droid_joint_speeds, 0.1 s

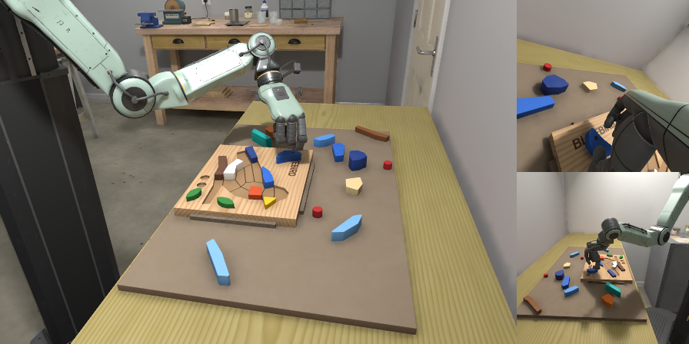R joints -71 25 82 -40 -104 79, 384 492 72, 2 -1 -100, 94 -33 2, 22, tips 22 28 129, 22 85 131, 8 53 89, -13 49 80. Torso joints 729. Base. Camera 1062 -184 509, -68 57 -47, 66 75 -4

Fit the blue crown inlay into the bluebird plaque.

[0.04, -0.20, 0.32, 0.12, 0.33, -0.64, 0.81, 0.000, 0.000, 0.000, 0.000, 0.000, 0.000, 0.000, 0.000, 0.000, 0.000, 0.000, 0.000, 0.000, 0.000, 0.000, 0.00]
